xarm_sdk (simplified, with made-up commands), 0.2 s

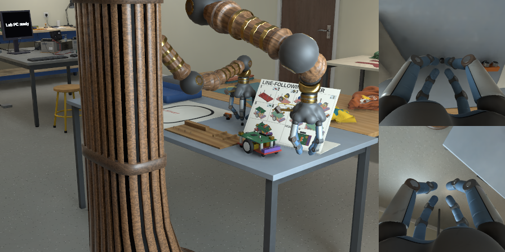R 390 -469 900, 0 0 -100, 99 -17 0, 38, tips 0 -29 179, 29 0 179, 0 29 179, -29 0 179. L 755 212 831, 0 0 -100, -62 78 0, 27, tips 0 23 179, 23 0 179, 0 -23 179, -24 0 179. Base. Camera -1030 -1512 1467, 61 74 -27, 77 -64 -1
right.set_servo_cartesian([390.5, -469.1, 900.2, -179.9, -0.1, 80.1])
right.set_gripper_position(164)
right.move_thumb(0.0, -28.7, 179.2)
right.move_index(28.5, -0.4, 178.7)
right.move_middle(0.3, 28.5, 179.0)
right.move_ring(-28.7, 0.0, 178.8)
left.set_servo_cartesian([755.3, 212.2, 830.6, 179.8, -0.2, -141.6])
left.set_gripper_position(116)
left.move_thumb(0.0, 22.9, 178.8)
left.move_index(23.3, 0.0, 178.7)
left.move_middle(0.1, -23.3, 178.8)
left.move_ring(-23.6, 0.0, 178.8)
base.move(0.0, 0.0, 0.0)

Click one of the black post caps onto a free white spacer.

right.set_servo_cartesian([390.5, -469.2, 899.9, -179.9, -0.1, 80.1])
right.set_gripper_position(165)
right.move_thumb(0.0, -28.6, 178.4)
right.move_index(28.9, -0.3, 178.8)
right.move_middle(0.3, 28.4, 179.1)
right.move_ring(-28.8, 0.0, 178.8)
left.set_servo_cartesian([755.9, 212.7, 814.2, 179.9, -0.1, -141.6])
left.set_gripper_position(60)
left.move_thumb(0.0, 19.4, 176.4)
left.move_index(17.3, 0.0, 175.3)
left.move_middle(0.1, -17.4, 175.4)
left.move_ring(-17.6, 0.0, 175.4)
base.move(0.1, 0.0, 0.0)
